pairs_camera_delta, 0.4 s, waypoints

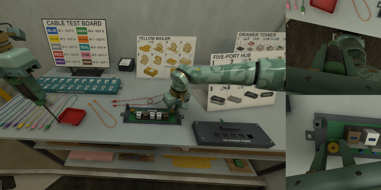R 152 81 555, 1 74 68, -96 18 -19, 27. L -307 -3 304, 0 73 68, 100 5 -5, 29. Base. Camera 475, 0 -74 -68

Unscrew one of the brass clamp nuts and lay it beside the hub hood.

R: position x=+0 y=-7 z=-7 rotation rx=+0.0 ry=+0.1 rz=+0.0 grip=+1 | L: position x=+0 y=+0 z=+0 grip=-10 | base forward=+0 left=+0 turn_left=+0.0
